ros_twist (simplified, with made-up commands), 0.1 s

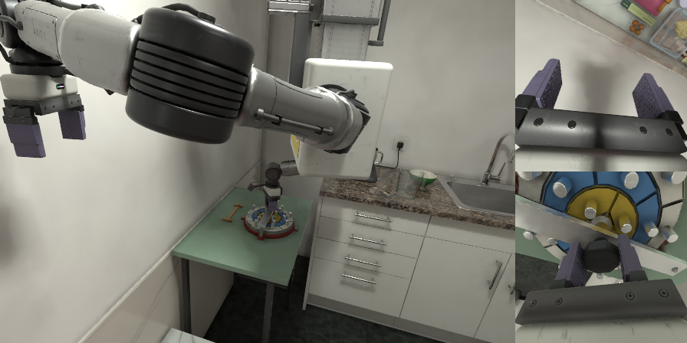R 123 -420 924, 0 0 -100, 32 -95 0, 42. L 525 358 1427, 0 0 -100, 0 100 0, 94. Base. Camera 183 814 1572, 1 -93 -36, -100 -3 6

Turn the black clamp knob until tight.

right_twist: {linear: {x: -0.002, y: 0.003, z: -0.001}, angular: {x: 0.00, y: 0.00, z: 0.00}}
right_gripper: {position: 0.057}
left_twist: {linear: {x: 0.000, y: 0.000, z: 0.000}, angular: {x: 0.00, y: 0.00, z: 0.00}}
left_gripper: {position: 0.094}
cmd_vel: {linear: {x: 0.000, y: 0.000}, angular: {z: 0.00}}
